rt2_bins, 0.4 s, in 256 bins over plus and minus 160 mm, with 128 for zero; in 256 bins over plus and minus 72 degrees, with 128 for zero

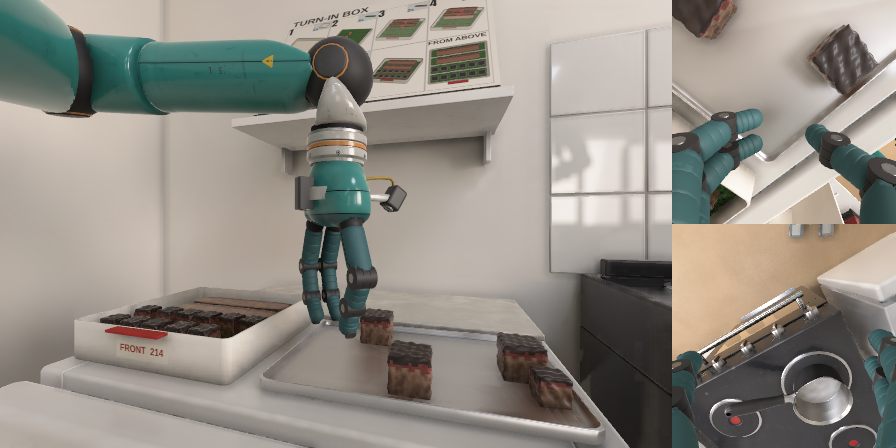R 389 -204 1168, 0 0 -100, 0 100 0, 126, tips 0 -75 146, 12 74 147, -12 74 147. L 392 302 919, 0 0 -100, -33 -94 0, 33, tips 0 26 146, 12 -25 146, -12 -25 147. Base. Head 46 0. Camera 162 65 1007, 70 72 0, 72 -70 0

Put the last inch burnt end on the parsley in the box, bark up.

0 128 128 128 128 128 128 0 128 128 128 128 128 128 128 128 128 177 48 127 128 128 188 186 128 128 128 128 128 128 128 128 128 128 128 128 128 128
